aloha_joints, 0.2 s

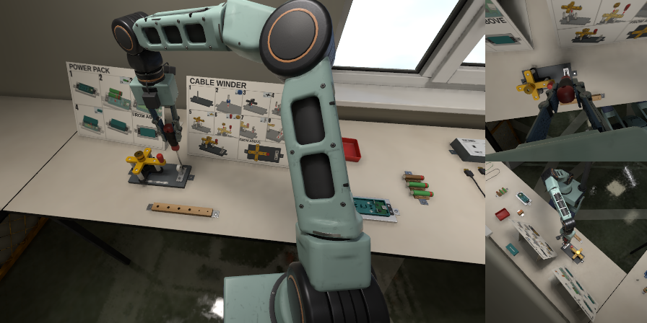R joints 0 46 60 76 -38 80 -116, 492 323 995, -1 0 -100, -8 -100 0, 30. Torso joints 295. Base. Camera -3 130 1428, 65 -4 -76, -6 -100 0
[-0.008, 0.794, 1.053, 1.329, -0.671, 1.395, -2.031, 0.22, 0.295, 0.000, 0.000, 0.000]

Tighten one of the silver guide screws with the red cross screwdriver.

[0.026, 0.844, 1.150, 1.326, -0.749, 1.435, -2.497, 0.01, 0.295, 0.000, 0.000, 0.000]
